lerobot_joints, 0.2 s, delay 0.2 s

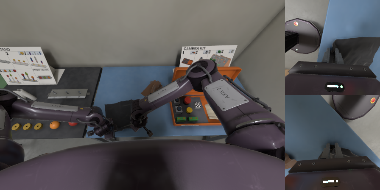R joints 76 4 -125 100 -56 -30 139, 323 11 19, 17 3 -98, -70 71 -10, 16. L joints 72 47 -126 120 -45 -43 71, 294 187 20, 17 3 -98, 97 16 18, 16. Torso joints 883. Base. Head -3 58. Camera 124 -1 729, 52 -3 -85, -5 -100 0
{"right_j1.pos": 76.3, "right_j2.pos": 4.1, "right_j3.pos": -124.9, "right_j4.pos": 99.9, "right_j5.pos": -55.6, "right_j6.pos": -29.7, "right_j7.pos": 139.0, "right_grip.pos": 14, "left_j1.pos": 71.9, "left_j2.pos": 47.4, "left_j3.pos": -126.3, "left_j4.pos": 119.7, "left_j5.pos": -45.1, "left_j6.pos": -43.4, "left_j7.pos": 70.7, "left_grip.pos": 15, "t1.pos": 883.2, "forward.pos": 0.0, "left.pos": 0.0, "turn_left.pos": 0.0, "pan.pos": -2.8, "tilt.pos": 58.4}

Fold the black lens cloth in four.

{"right_j1.pos": 77.7, "right_j2.pos": 5.2, "right_j3.pos": -123.6, "right_j4.pos": 102.8, "right_j5.pos": -57.6, "right_j6.pos": -29.7, "right_j7.pos": 140.5, "right_grip.pos": 14, "left_j1.pos": 73.1, "left_j2.pos": 48.8, "left_j3.pos": -125.5, "left_j4.pos": 122.5, "left_j5.pos": -47.9, "left_j6.pos": -43.6, "left_j7.pos": 72.6, "left_grip.pos": 15, "t1.pos": 883.2, "forward.pos": 0.0, "left.pos": 0.1, "turn_left.pos": 0.0, "pan.pos": -2.8, "tilt.pos": 58.3}
